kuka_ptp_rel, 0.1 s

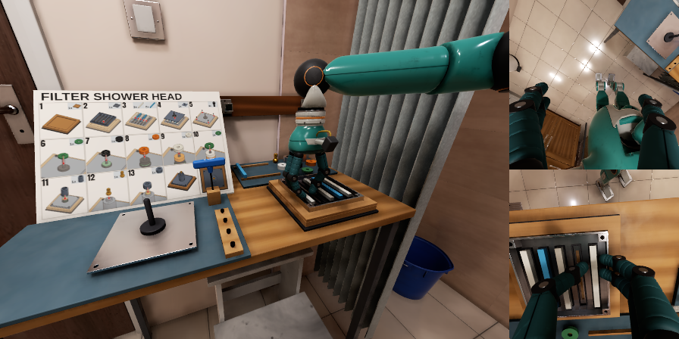R joints 2 81 2 116 83 -90 -30, 305 -443 50, -8 6 -99, 56 83 0, 15, tips 0 -17 146, 12 15 147, -12 14 147. L joints 123 76 -68 115 -54 104 -17, 342 184 389, 0 0 -100, 0 -100 0, 126, tips 0 75 145, 12 -74 147, -12 -74 147. Torso joints 466. Base. Head -52 22. Camera 165 -73 252, 58 -73 -37, -78 -62 0

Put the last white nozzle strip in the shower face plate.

R: GRIP(17.9)
R: SET_middle({middle_x 0.0, middle_y 1.4, middle_z 0.2})
